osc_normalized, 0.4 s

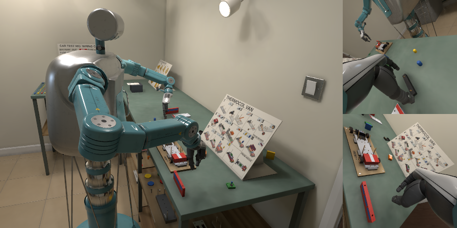R 444 -273 112, 0 0 -100, 70 72 0, 7, tips 15 31 125, 15 62 126, 6 44 74. L 357 476 49, 1 -2 -100, 13 99 -2, 58, tips 15 3 124, 15 -96 125, 6 -44 74. Base. Camera 287 -1023 600, 7 93 -35, 100 -6 4

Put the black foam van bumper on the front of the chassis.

[0.000, 0.000, 0.000, 0.000, 0.000, 0.000, 0.86, 0.000, 0.000, 0.000, 0.000, 0.000, 0.000, 0.000, 0.000, 0.000, 0.007, 0.002, -0.014, 0.006, 0.007, 0.006, -0.21, 0.000, 0.000, 0.000, 0.000, 0.000, 0.000, 0.000, 0.000, 0.000, 0.000, 0.000, 0.000]
